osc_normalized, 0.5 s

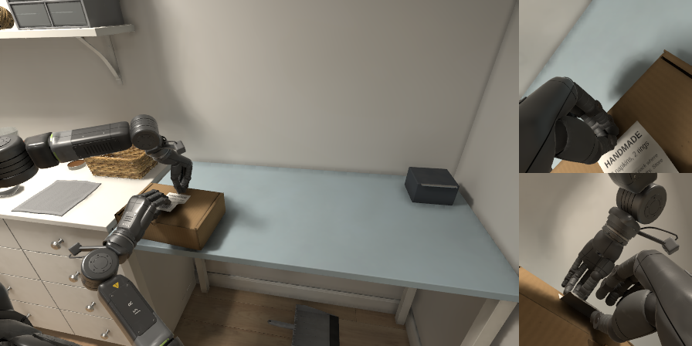R 521 -5 105, 88 -3 -47, 47 3 88, 15, tips 15 32 125, 21 62 125, 4 61 125, -13 62 122, -27 64 109. L 639 -8 88, -17 4 -98, -96 21 17, 0, tips 13 -39 124, 21 -47 124, 4 -48 124, -12 -50 122, -28 -90 109. Base. Camera 9 -476 567, 82 28 -50, 30 -95 -4

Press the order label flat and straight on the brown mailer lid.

[-0.001, 0.000, 0.001, 0.000, 0.000, 0.000, 0.69, 0.000, 0.000, 0.000, 0.000, 0.000, 0.000, 0.000, 0.000, 0.000, 0.000, 0.000, 0.000, 0.000, 0.000, 0.000, -0.141, -0.002, 0.042, 0.001, 0.004, 0.050, 1.00, 0.000, 0.000, 0.000, 0.003, -0.007, 0.005, 0.000, 0.000, 0.000, 0.000, 0.000, 0.000, 0.000, 0.000, 0.000, 0.000, 0.000, 0.000]
